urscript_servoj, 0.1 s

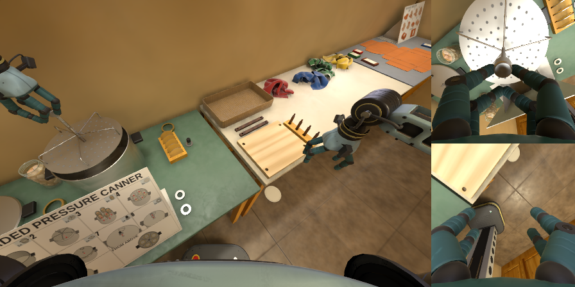R joints 80 82 -84 116 -93 86 -40, 404 -355 230, 0 0 -100, -27 -96 0, 79, tips 19 -48 131, 19 47 131, -19 47 131, -19 -47 131. L joints 128 73 -117 81 -81 101 -84, 462 486 372, 0 0 -100, -2 -100 0, 18, tips 18 17 130, 19 -18 130, -19 -5 127, -19 5 126. Torso joints 751. Base. Head 0 53. Camera 128 1 683, 60 0 -80, 0 -100 0
servoj([1.3918, 1.4373, -1.4712, 2.0329, -1.6236, 1.5080, -0.6984]) # right
rq_move(74) # right
set_thumb([0.019, -0.048, 0.131]) # right
set_index([0.019, 0.047, 0.131]) # right
set_middle([-0.019, 0.047, 0.131]) # right
set_ring([-0.019, -0.047, 0.131]) # right
servoj([2.2316, 1.2781, -2.0454, 1.4218, -1.4169, 1.7558, -1.4741]) # left
rq_move(214) # left
set_thumb([0.018, 0.017, 0.130]) # left
set_index([0.019, -0.018, 0.130]) # left
set_middle([-0.019, -0.005, 0.127]) # left
set_ring([-0.019, 0.005, 0.126]) # left
set_torso([0.751])
set_base([0.000, 0.000, 0.0000])
set_head([0.0008, 0.9243])

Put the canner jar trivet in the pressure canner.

rq_move(73) # right
servoj([2.2290, 1.2958, -2.0580, 1.4526, -1.4304, 1.7309, -1.4713]) # left
rq_move(248) # left
set_thumb([0.018, -0.004, 0.120]) # left
set_index([0.019, 0.015, 0.112]) # left
set_middle([-0.019, 0.014, 0.115]) # left
set_ring([-0.019, -0.015, 0.114]) # left
set_base([0.000, 0.000, -0.0006])
set_head([-0.0010, 0.9243])
